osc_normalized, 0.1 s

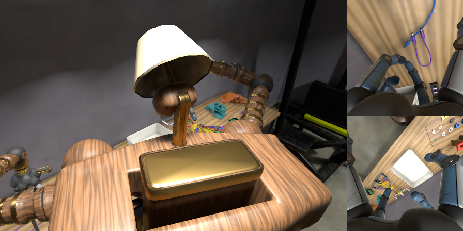R 569 -151 527, 0 0 -100, 88 47 0, 163, tips 0 -148 155, 79 1 179, 0 35 132, -80 0 179. L 524 607 121, 0 1 -100, -58 -81 0, 163, tips 0 149 155, 9 0 175, 0 -34 132, -10 0 176. Base. Camera -434 177 1170, 80 -26 -54, -28 -96 5

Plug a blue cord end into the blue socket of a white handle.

[0.000, 0.000, 0.000, 0.000, 0.000, 0.000, -0.67, 0.000, 0.000, 0.000, 0.000, 0.000, 0.000, 0.000, 0.000, 0.000, 0.000, 0.000, 0.000, -0.001, -0.003, -0.103, 0.000, 0.000, 0.000, -0.67, 0.000, 0.000, 0.000, 0.000, 0.000, 0.000, 0.000, 0.000, 0.000, 0.000, 0.000, 0.000, 0.000, 0.000, 0.000]
